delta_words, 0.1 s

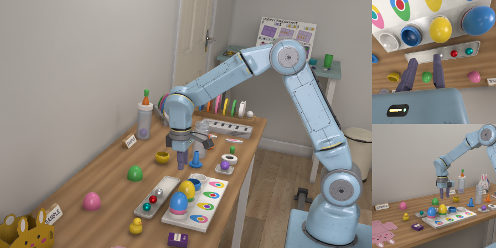R 49 628 1353, 10 99 -3, -30 0 -95, 34. Base. Camera 750, 3 34 94, 99 -10 0

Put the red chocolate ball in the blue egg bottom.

R left 40 down 21 near 24 tipnear 1 cw 1 tipright 4 close 1 B500500500
